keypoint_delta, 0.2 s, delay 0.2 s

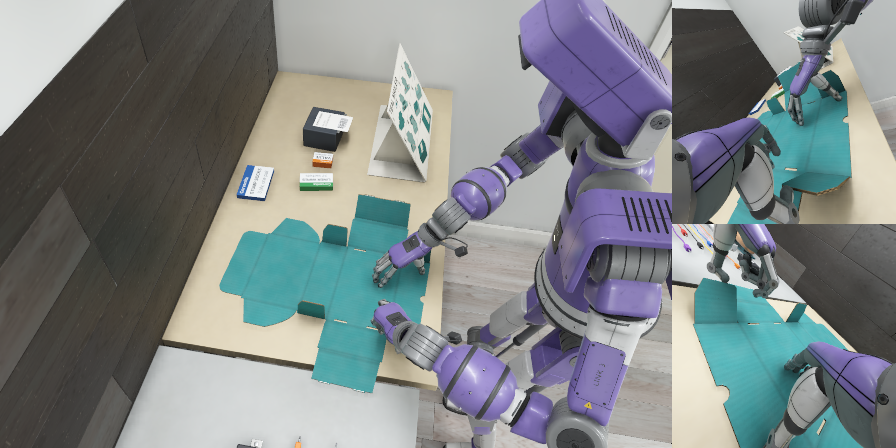R 186 1133 793, -3 100 0, -96 -3 -29, 96, tips 11 -13 122, 21 106 124, 4 112 125, -12 107 122. L 138 1089 610, -9 98 16, 40 18 -90, 29, tips 15 -17 107, 16 -78 107, 6 -44 74, -10 -40 66. Base. Camera 1147, 1 76 65, 100 -1 0

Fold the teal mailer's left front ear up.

R498510500503497497512504499t510503501i500500500m502495501r500500500 L513504552501498508504499499t506499499i499500501m500500499r500500500 B500500500
